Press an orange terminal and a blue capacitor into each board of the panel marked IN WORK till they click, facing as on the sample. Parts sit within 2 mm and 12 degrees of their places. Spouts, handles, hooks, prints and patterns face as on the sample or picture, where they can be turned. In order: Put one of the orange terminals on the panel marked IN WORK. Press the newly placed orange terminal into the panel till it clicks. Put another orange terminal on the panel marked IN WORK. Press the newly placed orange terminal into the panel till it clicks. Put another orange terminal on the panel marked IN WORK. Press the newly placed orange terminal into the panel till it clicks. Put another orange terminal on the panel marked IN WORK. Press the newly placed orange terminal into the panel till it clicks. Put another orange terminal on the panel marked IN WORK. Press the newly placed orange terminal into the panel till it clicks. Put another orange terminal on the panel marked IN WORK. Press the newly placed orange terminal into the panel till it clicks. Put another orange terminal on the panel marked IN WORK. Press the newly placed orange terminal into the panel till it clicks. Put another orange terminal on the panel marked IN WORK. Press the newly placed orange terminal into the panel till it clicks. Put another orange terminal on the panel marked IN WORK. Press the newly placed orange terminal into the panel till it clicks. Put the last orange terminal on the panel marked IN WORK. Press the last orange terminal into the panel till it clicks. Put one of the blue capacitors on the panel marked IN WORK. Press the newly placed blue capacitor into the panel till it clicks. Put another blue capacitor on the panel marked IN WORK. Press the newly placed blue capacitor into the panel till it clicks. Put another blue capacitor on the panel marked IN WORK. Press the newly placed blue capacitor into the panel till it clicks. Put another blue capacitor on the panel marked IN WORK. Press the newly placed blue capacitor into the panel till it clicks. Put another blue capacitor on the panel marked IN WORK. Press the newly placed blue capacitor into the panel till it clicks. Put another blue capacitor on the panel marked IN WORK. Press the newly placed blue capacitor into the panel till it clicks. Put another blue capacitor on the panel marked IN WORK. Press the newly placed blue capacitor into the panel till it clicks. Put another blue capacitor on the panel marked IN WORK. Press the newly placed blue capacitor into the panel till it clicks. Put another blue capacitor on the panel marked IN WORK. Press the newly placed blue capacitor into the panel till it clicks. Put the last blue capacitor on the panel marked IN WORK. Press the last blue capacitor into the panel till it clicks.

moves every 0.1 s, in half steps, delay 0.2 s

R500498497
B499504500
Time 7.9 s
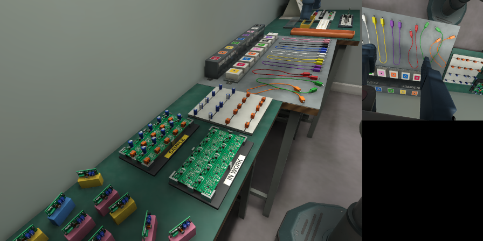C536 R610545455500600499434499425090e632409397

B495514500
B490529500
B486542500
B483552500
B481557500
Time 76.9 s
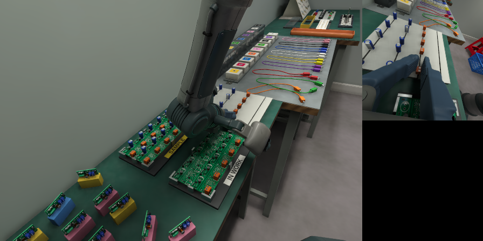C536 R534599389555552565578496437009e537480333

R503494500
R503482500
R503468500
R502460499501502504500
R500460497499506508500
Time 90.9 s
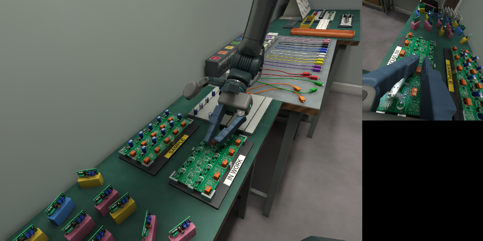C536 R510593352449552431419497558009e563470374

R500512500
R502506499
hold
hold
R502486499
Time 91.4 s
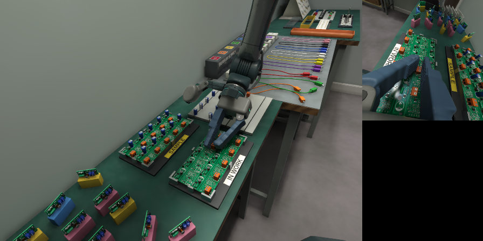C536 R509596352449552431419497558009e563473375

R502476499
R502478499
hold
hold
hold
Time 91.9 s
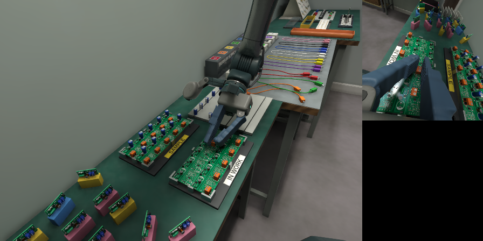C536 R509593352449552431419497558009e563470374

hold
R502498499503500498500
R502496499506500495500
R503494500514500489500
R504494502521500482500
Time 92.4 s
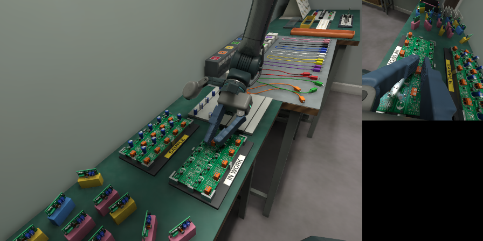C536 R509593352450554432419497558009e563469374

R502494503523500478500
R503494500523498478500
R501494502518500484500
R503496500513500490500
R503498500
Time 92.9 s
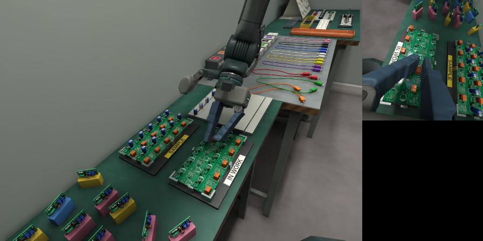C536 R510592352460573444419501558009e561457366

hold
hold
hold
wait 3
R501500494487500510500
R500500493476500518500
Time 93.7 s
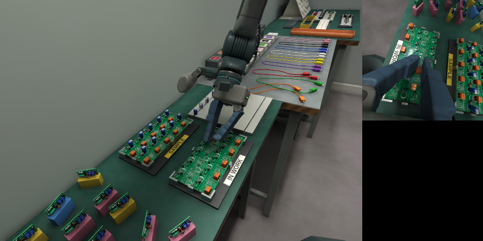C536 R510592353462575445419501558009e561456365

R498502494468500524500
R499500496469500523500
R502500496481500514500
R502498496
R500496497500500503500
